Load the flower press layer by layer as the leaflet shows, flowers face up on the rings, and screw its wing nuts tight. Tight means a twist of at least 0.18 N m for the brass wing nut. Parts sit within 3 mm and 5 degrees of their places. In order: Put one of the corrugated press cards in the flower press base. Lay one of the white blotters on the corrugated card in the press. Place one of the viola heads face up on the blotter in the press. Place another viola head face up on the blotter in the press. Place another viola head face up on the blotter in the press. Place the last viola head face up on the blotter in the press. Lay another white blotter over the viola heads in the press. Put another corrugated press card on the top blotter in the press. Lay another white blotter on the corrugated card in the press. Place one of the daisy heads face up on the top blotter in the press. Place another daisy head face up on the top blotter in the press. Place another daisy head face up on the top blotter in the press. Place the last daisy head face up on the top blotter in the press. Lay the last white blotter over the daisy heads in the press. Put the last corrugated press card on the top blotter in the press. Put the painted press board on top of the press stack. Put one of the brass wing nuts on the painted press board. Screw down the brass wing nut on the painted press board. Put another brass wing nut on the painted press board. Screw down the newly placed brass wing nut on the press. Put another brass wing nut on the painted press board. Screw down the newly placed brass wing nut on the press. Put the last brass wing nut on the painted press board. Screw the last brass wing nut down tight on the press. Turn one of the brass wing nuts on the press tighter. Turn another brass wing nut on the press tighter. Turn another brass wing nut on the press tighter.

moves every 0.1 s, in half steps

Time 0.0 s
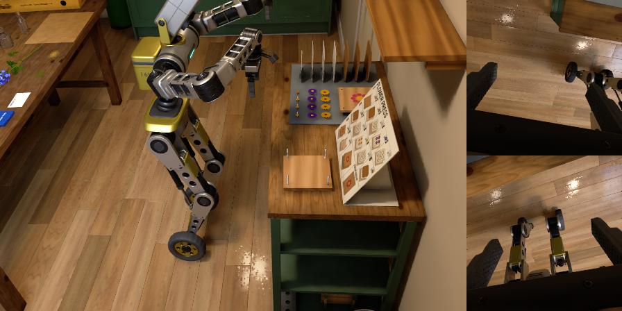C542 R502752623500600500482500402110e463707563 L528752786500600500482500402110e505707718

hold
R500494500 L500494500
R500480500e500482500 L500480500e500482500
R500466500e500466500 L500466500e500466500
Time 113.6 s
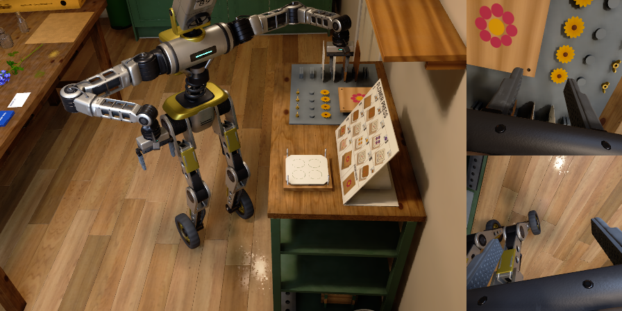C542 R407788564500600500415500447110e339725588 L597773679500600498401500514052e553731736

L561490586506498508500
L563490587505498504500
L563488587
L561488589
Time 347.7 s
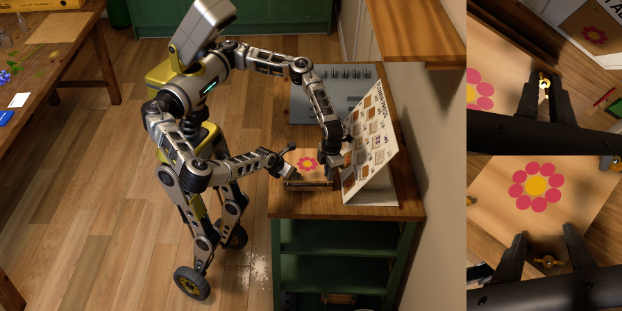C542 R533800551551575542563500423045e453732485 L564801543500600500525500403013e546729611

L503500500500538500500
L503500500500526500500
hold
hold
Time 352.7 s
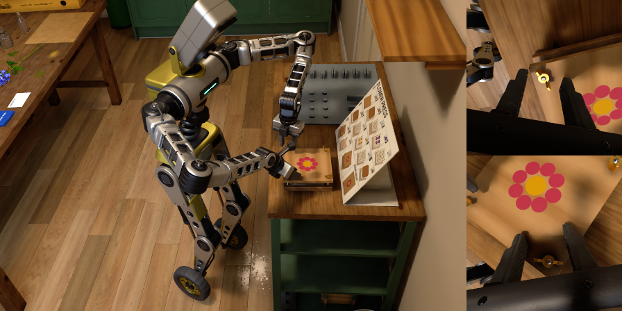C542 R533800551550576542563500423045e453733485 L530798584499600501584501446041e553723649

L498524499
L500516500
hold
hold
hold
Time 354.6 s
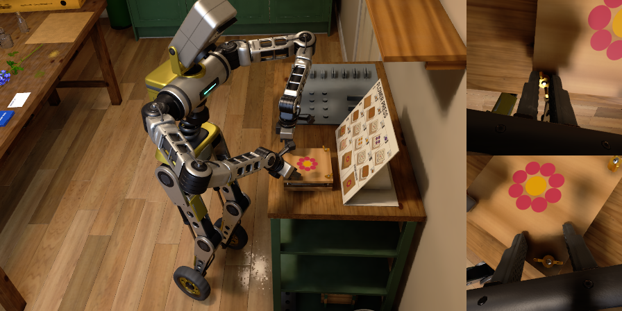C542 R533800551551575542563500423045e453733485 L530801583499600500479500402013e553723648

L503500500500608500500e500490494
L502500501499608502500
L502500501499608502500
R498520499 L502500501500604500500
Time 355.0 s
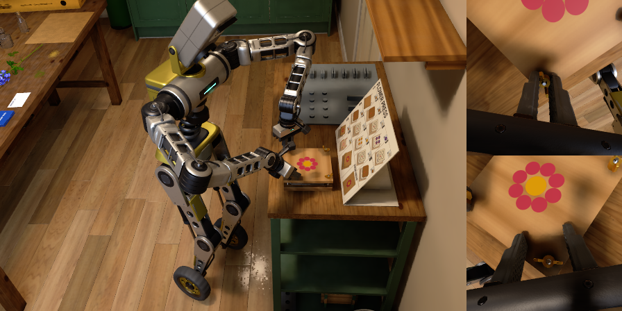C542 R533800551551575542563500423045e453733485 L530801583499600500411499455013e553722647

L502500501500580500500e498494493
L503500500500556500500
L503500500500546500500
R498518499 L503498500500542500500
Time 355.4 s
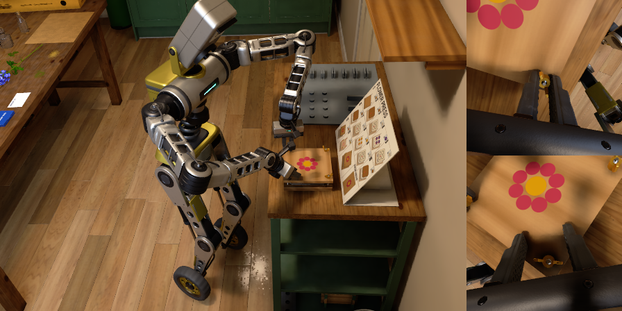C542 R533800551551575542563500423045e453734485 L530801583499600500400499501013e553721647

L503498500500542500500
L503498500500542500500
L503498500500542500500
L503498500500542500500e500492497
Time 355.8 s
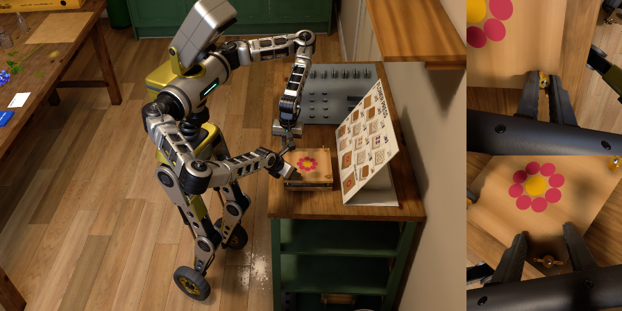C542 R533800551551575542563500423045e453734485 L530801583499600501405499530013e553721647

L503498500500542500500
L503498500500542500500
L503498500500542500500
L503498500500542500500
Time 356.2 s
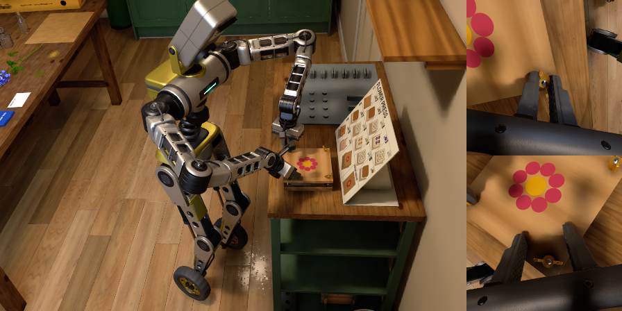C542 R533800551551575542563500423045e453733485 L530801583499600501416499554013e553720646

L503498500500542500500
L500498500499544502500
L500498500499536502500
L498500499500526500500
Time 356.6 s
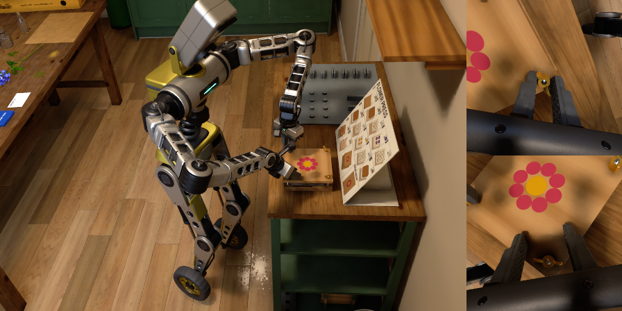C542 R533800551551576542563500423046e453733485 L531801583499600501433499575019e553720647

L500500500500494500500
hold
hold
hold
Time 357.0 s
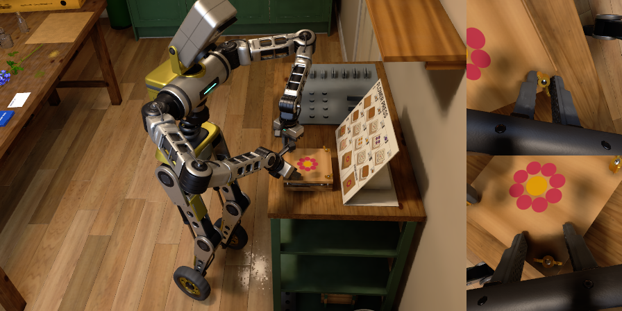C542 R533800551551575542563500423046e453733485 L531801583500600500430500571018e553721647

hold
L500500500502498501500
L500500500502494501500
L500500500500496500500
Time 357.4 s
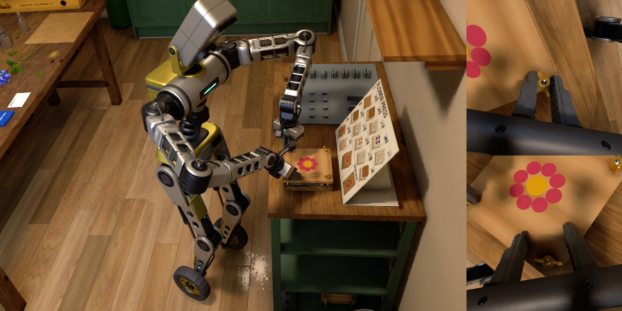C542 R533800551551575542563500423046e453733485 L531800583499600501427499569017e553721647

hold
hold
L500502500500504503524
hold
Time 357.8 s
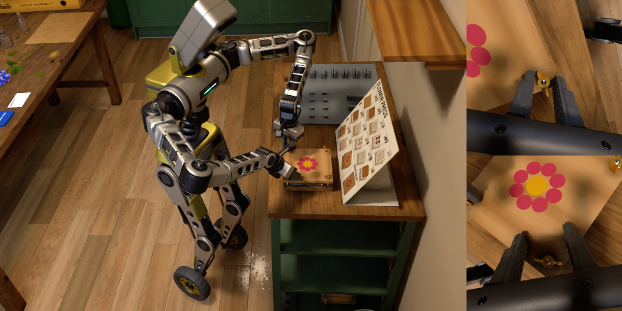C542 R533800551551575542563500423046e453733485 L531801584499600501427499568038e553721647

hold
L501500498
hold
hold
R488496492498504506500 L503470497500494500500
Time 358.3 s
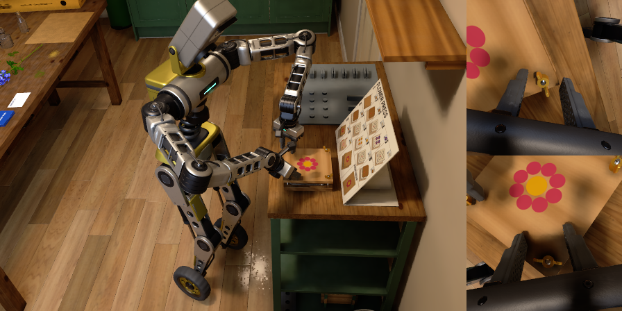C542 R532800551550576542563501422046e453733485 L530800584499600501427498568040e553721647

R479476485499510510500 L506444492501484498500
R482472487507520511500 L514454480501454498500e498474490
R490486494514526514500 L520480467500424500500e500486479
R495500496518530516500 L525496461500410500500e500496472
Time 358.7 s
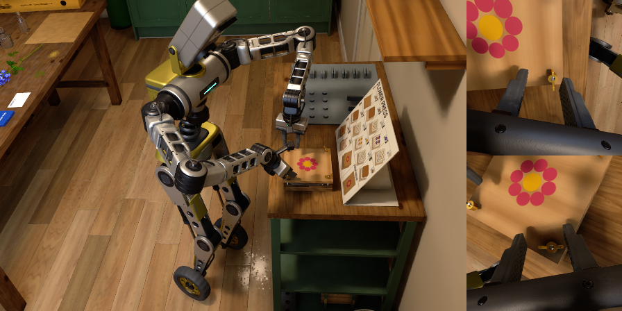C542 R529796549549578539550512414046e450731483 L534792578499600500406499533040e553716645

R497500495518530516500 L524500460501408498500e500500466
R495498496520530514500 L517500462501408498500e499498465
R495500496520530514500 L512500461498408499500
R495500496518530516500 L511502462498408499500
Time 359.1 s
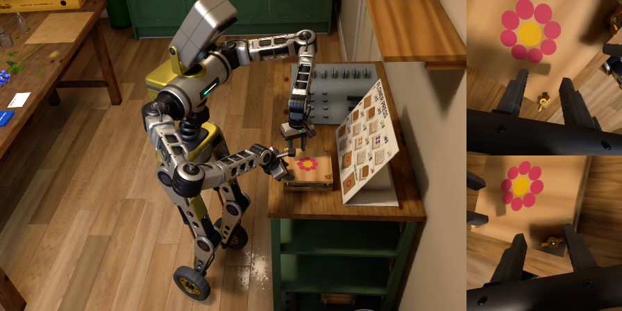C542 R528796548550578539527529408046e448733482 L538792570500600500406500465040e553716638

R495500496520530517500 L505502463500408500500
R494500498521530515500 L500502466500406500500e494494464
R495500496520530514500 L497500466500406500500
R495500496518530516500 L493500465500408497500
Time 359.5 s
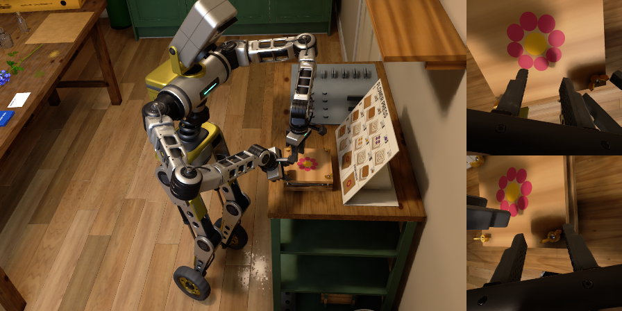C542 R527796547549578539501544410046e446735482 L538792562500600501451500413040e552716631

R497498497518530516500 L490500465500408497500
R495498496520530514500 L487500466498408499500
R495500496520530514500 L482502466499408502500e490496465
R495500496520530514500 L477502468500408500500e487492460
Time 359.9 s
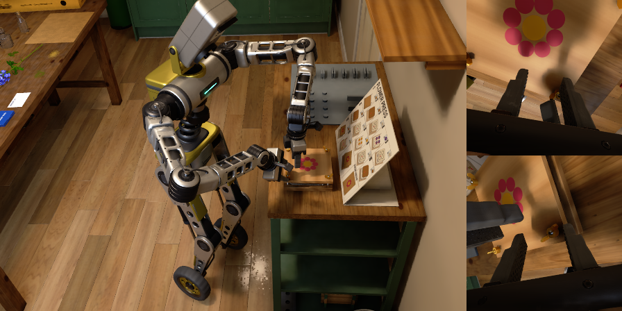C542 R526795547549578539479554419046e444737481 L535792555500600500508500400040e550716623

R495500496518528516500 L475500468498406499500e487492466
R495500496518528516500 L469500468498406499500e486494464
R497498497520530514500 L468502470498410499500e484494463
R495500496520530514500 L473512477500430500500
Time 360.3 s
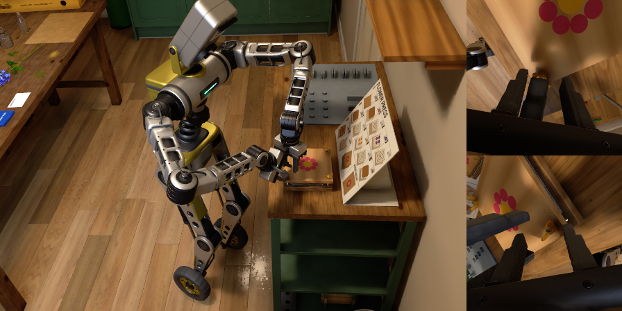C542 R525795546549578539453562437046e442739481 L528793548501600500574499433040e547714614

R494500498520530514500 L480520483499452502500
R499496502520530514500 L487518491499474502500
R505490504518530516500
R503490503517530517500
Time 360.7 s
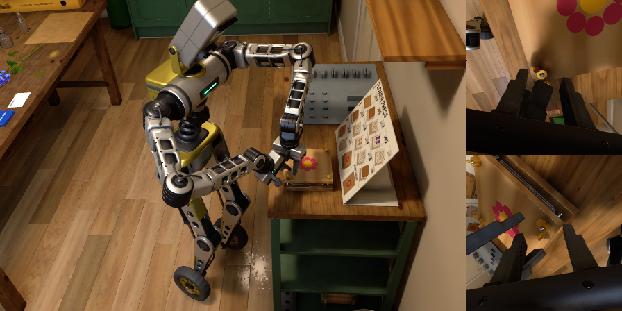C542 R524796544550577540435564459046e439741480 L527795547498600499584501446040e547716613

R502494501517532517500
R502496501517532520500
R500498500517530520500e507496501
R500498497519530518500
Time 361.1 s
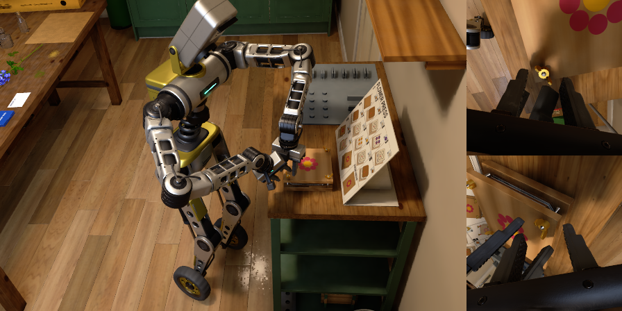C542 R523795544550577540421560484046e438742480 L527795546499600499585501447040e546716613

R498498496517530517500
R497498495517530517500
R498500493519532518500
R498500490519532518500
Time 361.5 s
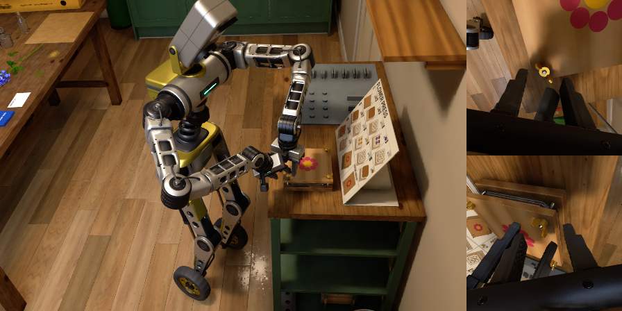C542 R522795544549577540414549510046e437743480 L526795546500600499585500447041e546716612

R496500489518532516500
R498500487518532516500
R496498492520532514500
R496496492520532514500
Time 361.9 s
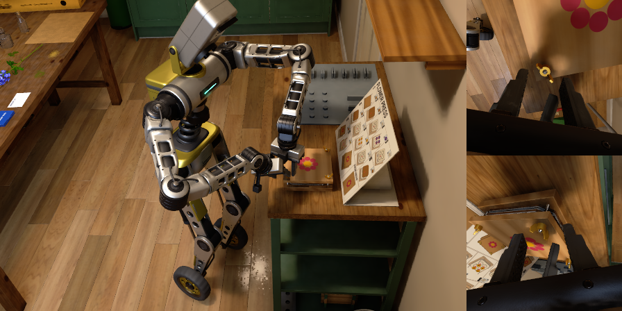C542 R521795543549578539414536536046e436744480 L526795546500600500585500447040e546716611

R496496492520532514500
R496496492520532514500
R496494492521532512500
R496494492522532514500
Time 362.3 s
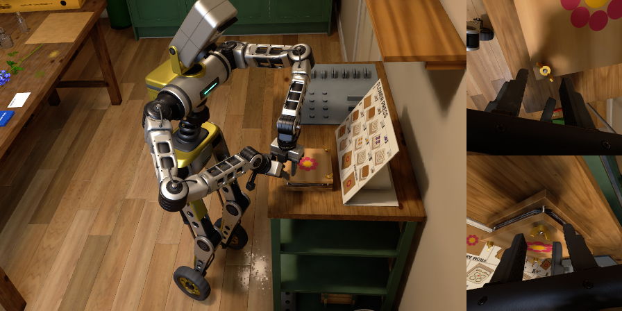C542 R520795543549579538422520559046e435746480 L526794546500600500585500447040e545716611

R496494489522532514500e485496496
R496494489524532512500
R494498498522530514500
R494500498520530514500
